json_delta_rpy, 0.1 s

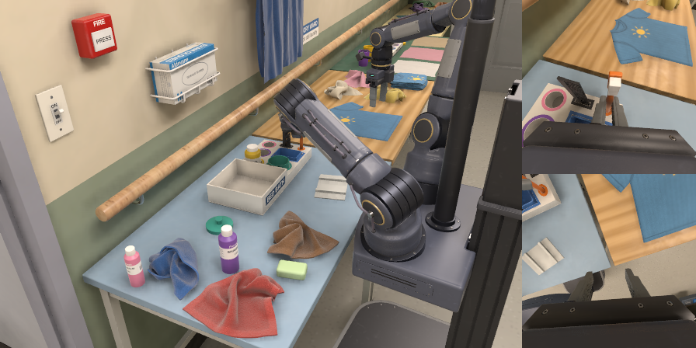R 314 -410 222, 0 0 -100, -17 -99 0, 58. L 544 -266 104, 22 -67 -71, -95 -31 0, 10. Base. Camera -179 1089 830, 48 -72 -50, -84 -54 -4

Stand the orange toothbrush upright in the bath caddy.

{"left": {"position": {"x": 0.9, "y": 0.3, "z": -4.9}, "grip": 0.07}}
